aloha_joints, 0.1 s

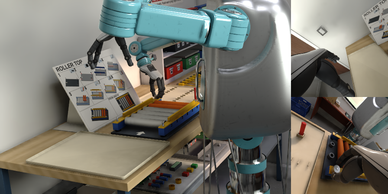R joints 61 60 -69 49 104 -103 -147, 369 -511 70, 0 0 -100, -67 74 0, 29, tips 15 25 124, 21 69 125, 4 68 125. L joints 110 33 -85 128 71 -95 93, 412 89 336, 0 0 -100, -100 0 0, 96, tips 15 12 123, 21 -106 124, 4 -106 125. Torso joints 362. Base. Camera 53 1547 623, 17 -95 -26, -98 -16 -8
[1.914, 0.584, -1.491, 2.243, 1.232, -1.664, 1.630, 1.00, 0.015, 0.012, 0.123, 0.021, -0.106, 0.124, 0.004, -0.106, 0.125, 1.060, 1.055, -1.211, 0.861, 1.820, -1.797, -2.557, 0.30, 0.015, 0.025, 0.124, 0.021, 0.069, 0.125, 0.004, 0.068, 0.125, 0.362, 0.000, 0.000, 0.000]

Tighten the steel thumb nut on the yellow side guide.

[1.914, 0.584, -1.491, 2.243, 1.232, -1.663, 1.630, 1.00, 0.015, 0.012, 0.123, 0.021, -0.106, 0.124, 0.004, -0.106, 0.125, 1.056, 1.058, -1.207, 0.862, 1.827, -1.792, -2.543, 0.21, 0.015, 0.030, 0.124, 0.021, 0.066, 0.125, 0.004, 0.064, 0.125, 0.362, 0.000, 0.000, 0.000]
